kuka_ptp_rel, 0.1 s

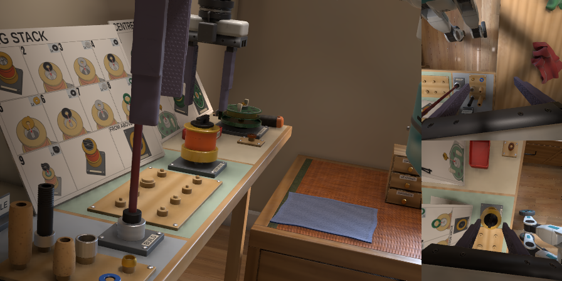R joints 98 65 -100 96 -87 86 135, 467 -377 142, 0 0 -100, -97 24 0, 62. L joints 112 48 -97 100 106 -97 52, 454 238 265, 0 0 -100, 0 100 0, 128. Torso joints 356. Base. Camera 355 807 380, 8 -96 -26, -99 -11 10

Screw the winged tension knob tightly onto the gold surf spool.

R: PTP_REL {A1 1.49, A2 0.76, A3 0.99, A4 2.88, A5 0.91, A6 2.05, A7 2.21}
